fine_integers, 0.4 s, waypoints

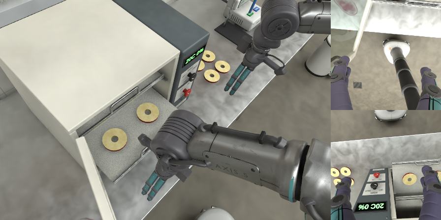R 378 -91 263, 0 0 -100, 0 100 0, 83, tips 0 -50 96, 8 49 97, -8 49 97. L 353 193 215, 0 0 -100, 0 -100 0, 83, tips 0 50 96, 8 -49 97, -8 -49 97. Camera 298 329 679, 29 -45 -84, -72 -68 11
37800,-9062,26283,3,31398,-7,8320,0,-4982,9610,760,4898,9687,-760,4898,9687,35322,19296,21475,31416,-4,-3,8320,0,5003,9598,760,-4935,9670,-760,-4935,9670

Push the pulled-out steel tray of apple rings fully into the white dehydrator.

37839,-9050,25247,3,31398,-7,8320,0,-4982,9610,760,4898,9687,-760,4898,9687,35349,19305,20444,31416,-4,-3,8320,0,5003,9598,760,-4935,9670,-760,-4935,9670
